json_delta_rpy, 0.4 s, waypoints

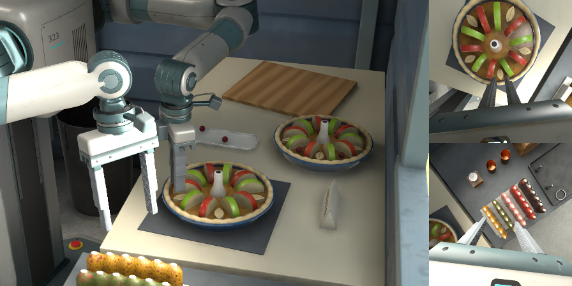R 577 -455 219, 15 -9 -99, -50 -87 0, 80. L 510 -150 87, 0 1 -100, 69 -72 -1, 23. Base. Camera 1140 -1304 958, -37 78 -51, 90 43 1

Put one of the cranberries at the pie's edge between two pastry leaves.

{"right": {"position": {"x": -1.0, "y": 7.1, "z": -1.4}, "rotation": {"roll": 0.1, "pitch": 0.1, "yaw": -0.2}, "grip": 0.31}, "left": {"position": {"x": 0.3, "y": 24.2, "z": 91.2}, "rotation": {"roll": 0.0, "pitch": 0.1, "yaw": 0.0}, "grip": 0.49}}
